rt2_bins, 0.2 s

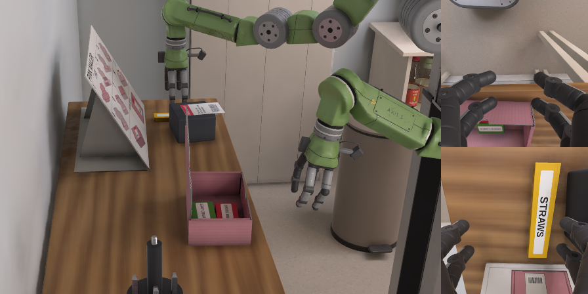R 566 -482 66, 0 0 -100, -10 99 0, 108, tips 18 -62 147, 18 62 147, -18 63 147, -18 -62 147. L 295 185 98, 21 0 -98, -1 100 0, 44, tips 19 30 147, 18 -30 146, -18 -30 147, -18 30 147. Base. Camera 612 1482 866, -9 -89 -45, -100 8 3

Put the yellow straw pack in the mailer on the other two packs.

0 128 135 112 128 128 128 36 128 128 128 128 128 128 128 128 128 128 128 128 128 128 128 128 128 128 165 128 128 128 128 128 128 128 128 128 128 128 128 128 128 128
